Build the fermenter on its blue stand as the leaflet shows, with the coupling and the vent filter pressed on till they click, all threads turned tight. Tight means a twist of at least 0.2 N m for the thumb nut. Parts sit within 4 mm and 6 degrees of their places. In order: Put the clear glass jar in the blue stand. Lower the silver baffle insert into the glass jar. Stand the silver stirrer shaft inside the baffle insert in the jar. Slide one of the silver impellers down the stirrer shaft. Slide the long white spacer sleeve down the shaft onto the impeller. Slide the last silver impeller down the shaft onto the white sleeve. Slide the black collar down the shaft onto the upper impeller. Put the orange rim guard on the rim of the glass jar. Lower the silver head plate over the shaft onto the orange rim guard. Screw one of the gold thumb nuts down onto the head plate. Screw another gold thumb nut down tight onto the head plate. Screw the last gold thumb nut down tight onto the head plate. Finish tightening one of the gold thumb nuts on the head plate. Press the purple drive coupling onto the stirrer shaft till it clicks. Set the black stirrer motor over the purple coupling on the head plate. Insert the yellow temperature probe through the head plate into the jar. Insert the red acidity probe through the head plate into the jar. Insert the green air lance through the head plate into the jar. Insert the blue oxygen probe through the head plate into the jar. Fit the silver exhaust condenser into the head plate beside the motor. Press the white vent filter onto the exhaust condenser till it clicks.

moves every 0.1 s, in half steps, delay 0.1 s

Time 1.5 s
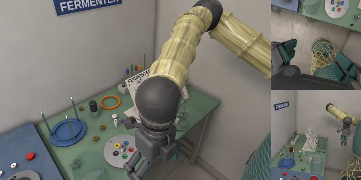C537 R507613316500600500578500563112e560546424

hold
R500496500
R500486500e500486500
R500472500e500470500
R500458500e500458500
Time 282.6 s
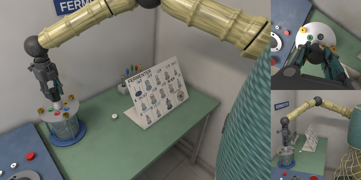C537 R399628419501600500557500582042e509526432

hold
hold
hold
R501488497
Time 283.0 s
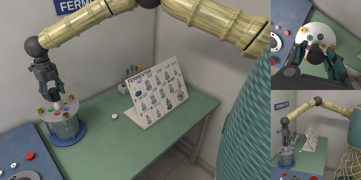C537 R399629419501600500557500582060e509526432

R502466499
R503442501
R507426505e518464504
R515430517500504500500e525464514
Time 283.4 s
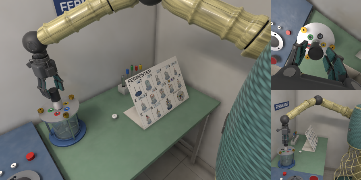C537 R399622419501600500557500582060e511522431

R528452533500508500500
R543478554500514500497
R562500574499518498500
R574512588499522498495e563484562
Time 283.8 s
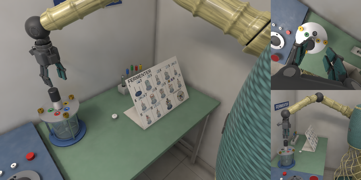C537 R405612426500600500562500579059e518514436

R582520596500522500500e567488567
R583522599500524500500e569488562
R580522596500524500500e566490556
R582526596499524498496e565496553
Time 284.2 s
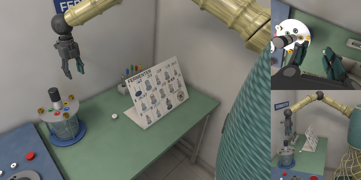C537 R421615446500600500574500567054e532511450

R582524597499524498500e565496550
R582524597500524500500e566498547
R581524598502522499500e564502544
R582526596501522497496e561508541
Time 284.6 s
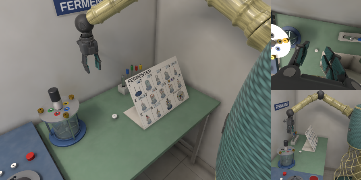C537 R439621467500600499585501552050e547510461

R580524596500524500500e562506538
R581524598500524500500e564508537
R582524597502524499500e560512535
R584524596502524499496e559514533
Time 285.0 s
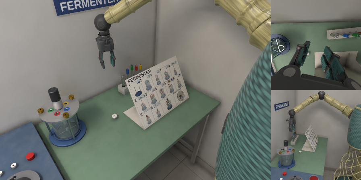C537 R456626488500600499593500537046e561511470

R582524596502524499500e558516531
R582524597500524500500e555516529
R582524596500522500500e552520528
R582524597501524497496e551524526
